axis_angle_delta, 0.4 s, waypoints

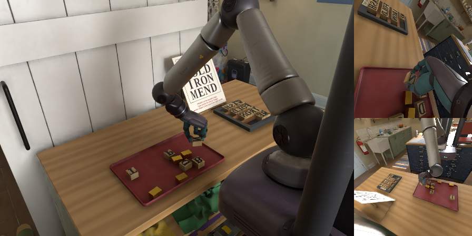R 475 -67 64, 0 -1 -100, -52 -86 1, 17, tips 15 25 124, 16 71 126, 7 44 64, -10 41 57, -22 41 51. Base. Camera -162 501 636, 70 -52 -49, -62 -79 -3

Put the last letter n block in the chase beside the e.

position: -0.1 -4.1 1.2; rotation: 0.02 0.01 1.00 14.1; gripper: 0.2; thumb: 0.1 1.4 -0.3; index: 0.2 -1.5 -0.3; middle: 0.0 0.1 -0.1; ring: -0.1 0.1 -0.2; little: 0.0 0.1 -0.1
base: 0.0 0.0 0.0
